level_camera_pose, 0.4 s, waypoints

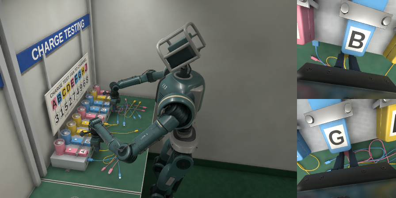R -202 1020 1435, -1 100 0, 12 0 99, 15. L -251 1024 1008, 1 100 1, 11 -1 99, 15. Base. Camera 1068, 3 53 85, 100 -6 0
R449755609499600500512500599015 L437756502501600501511499599015 B500500500

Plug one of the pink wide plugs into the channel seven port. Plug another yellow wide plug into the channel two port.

R447755609500600499511501599000 L435756502500600500511500599000
